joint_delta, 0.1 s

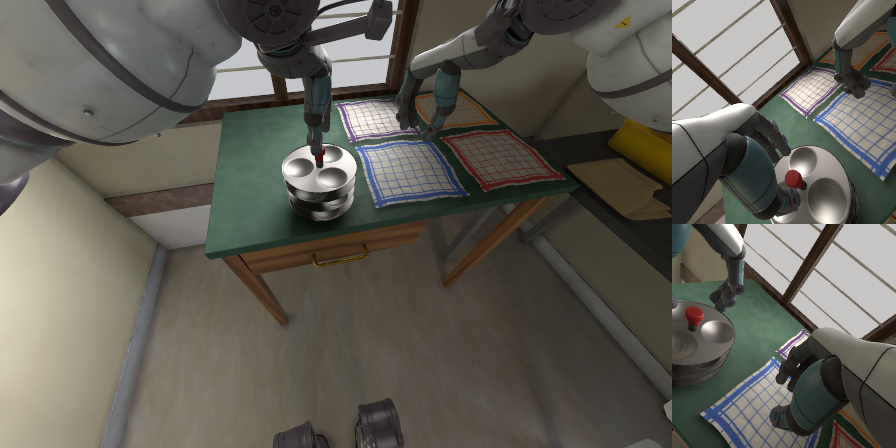R joints 103 73 -48 131 -106 81 -140, 622 -282 977, 0 0 -100, 96 26 0, 32, tips 21 32 154, 34 85 154, 9 84 154. L joints 119 26 -67 124 58 -102 72, 628 -74 988, 0 0 -100, -96 26 0, 50, tips 21 -23 153, 34 -93 155, 9 -93 154. Torso joints 287. Base. Head -14 54. Camera 247 -17 1227, 57 -14 -81, -24 -97 0

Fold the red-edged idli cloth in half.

R500500500500500500500499t500500500i500500500m500500500 L531505486495525512509501t500501500i500501500m500500500
